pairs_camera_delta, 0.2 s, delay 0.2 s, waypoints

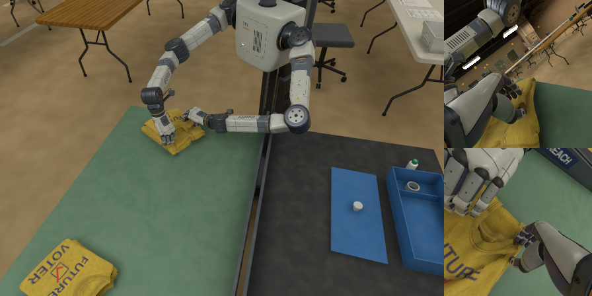R -265 -53 1334, -32 51 80, 72 68 -15, 36, tips 15 21 124, 21 72 125, 4 72 125, -13 73 122, -27 75 109. L -145 -133 1409, -44 32 84, 63 77 4, 30, tips 15 -24 124, 21 -69 125, 4 -69 125, -12 -70 121, -28 -71 110. Camera 1769, 0 -70 -71

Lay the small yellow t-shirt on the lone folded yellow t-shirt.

R: position x=-2 y=-1 z=+2 grip=-1 thumb thumb_x=+0 thumb_y=+0 thumb_z=-1 index index_x=+0 index_y=+0 index_z=+0 middle middle_x=+0 middle_y=-1 middle_z=-1 ring ring_x=+0 ring_y=+0 ring_z=+0 little little_x=+0 little_y=+0 little_z=+0 | L: position x=-3 y=-1 z=+1 grip=+1 thumb thumb_x=+0 thumb_y=+0 thumb_z=-1 index index_x=+0 index_y=-1 index_z=+0 middle middle_x=+0 middle_y=-1 middle_z=-1 ring ring_x=-1 ring_y=+0 ring_z=+0 little little_x=+0 little_y=+0 little_z=+0
